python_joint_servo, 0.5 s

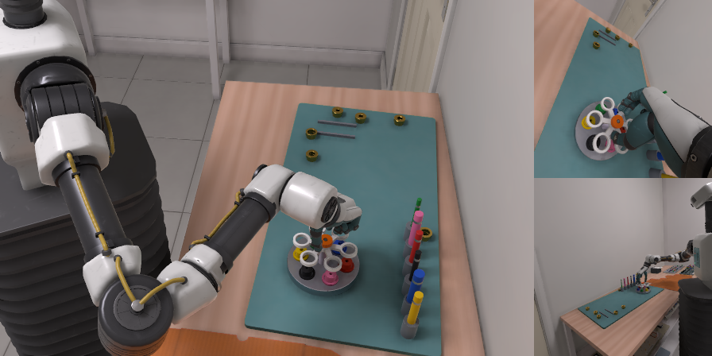R joints -4 70 125 70 -58 -1, 423 -336 109, 0 0 -100, 83 55 0, 41, tips 15 18 125, 23 75 126, 6 74 125, -10 40 66, -21 39 60. Torso joints 315. Base. Camera 29 -974 970, 28 66 -69, 92 -39 0
arm.servo_j([-0.067, 1.223, 2.186, 1.219, -1.019, -0.014])
arm.gripper.move(0.041)
arm.move_thumb(0.015, 0.018, 0.125)
arm.move_index(0.023, 0.075, 0.126)
arm.move_middle(0.006, 0.074, 0.125)
arm.move_ring(-0.010, 0.040, 0.066)
arm.move_little(-0.021, 0.039, 0.060)
torso.move(0.315)
base.move(0.000, 0.000, 0.000)

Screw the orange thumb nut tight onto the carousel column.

arm.servo_j([-0.068, 1.223, 2.186, 1.218, -1.018, -0.013])
arm.gripper.move(0.071)
arm.move_thumb(0.015, -0.012, 0.123)
arm.move_index(0.015, 0.106, 0.123)
arm.move_middle(0.006, 0.044, 0.078)
arm.move_ring(-0.010, 0.040, 0.065)
